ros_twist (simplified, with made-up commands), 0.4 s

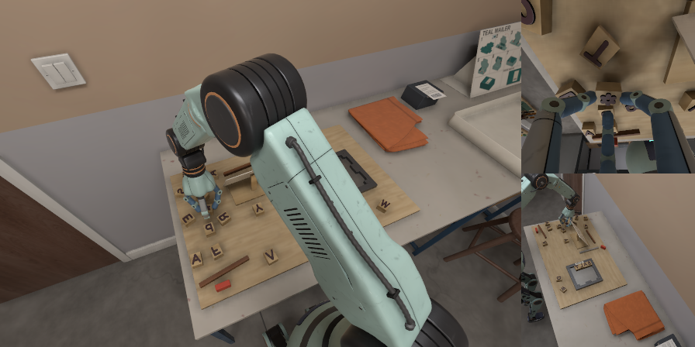R 445 189 55, -27 4 -96, -60 -78 14, 33, tips 0 -27 146, 22 15 146, -17 10 144. Base. Camera 41 180 711, 56 -25 -79, -40 -92 0

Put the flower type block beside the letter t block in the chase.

twist: {linear: {x: -0.122, y: -0.050, z: 0.136}, angular: {x: 0.00, y: -0.01, z: 0.04}}
gripper: {position: 0.019}
thumb: {thumb_x: 0.000, thumb_y: 0.000, thumb_z: 0.000}
index: {index_x: 0.003, index_y: -0.005, index_z: 0.000}
middle: {middle_x: 0.000, middle_y: 0.000, middle_z: 0.000}
cmd_vel: {linear: {x: 0.000, y: 0.000}, angular: {z: 0.000}}
